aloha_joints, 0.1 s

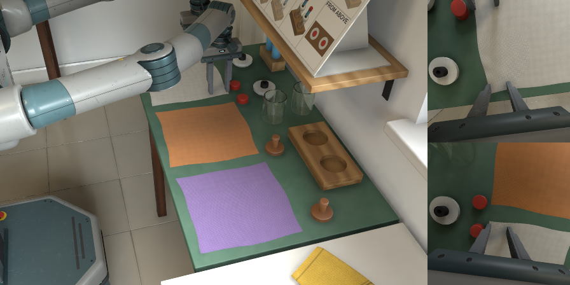R joints 98 0 -100 52 -77 87 -39, 735 39 813, 0 0 -100, -100 0 0, 44. L joints 90 32 -81 72 87 -98 -50, 733 251 813, 0 -1 -100, -100 0 0, 44. Torso joints 512. Base. Camera 334 -1201 1720, 22 72 -66, 96 -29 1
[1.565, 0.560, -1.418, 1.258, 1.521, -1.705, -0.875, 0.34, 1.716, -0.006, -1.745, 0.905, -1.352, 1.523, -0.673, 0.34, 0.512, 0.000, 0.000, 0.000]

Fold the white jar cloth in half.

[1.558, 0.560, -1.419, 1.258, 1.519, -1.701, -0.877, 0.34, 1.711, -0.012, -1.746, 0.894, -1.353, 1.521, -0.678, 0.34, 0.512, 0.000, 0.000, 0.000]
